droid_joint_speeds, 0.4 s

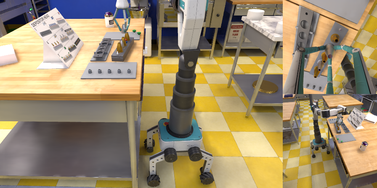R joints -17 107 20 118 -76 83 46, 380 -357 1025, 0 -1 -100, -97 23 0, 30, tips 0 -22 198, 18 11 199, -18 10 199. Torso joints 361. Base. Camera 306 1060 1438, -2 -83 -56, -100 4 -2

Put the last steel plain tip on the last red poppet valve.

[-0.11, 0.03, -0.03, 0.04, -0.06, -0.14, 0.06, 0.91, 0.000, 0.000, 0.000, 0.000, 0.000, 0.000, 0.000, 0.000, 0.000, 0.000, 0.000, 0.000, 0.000]
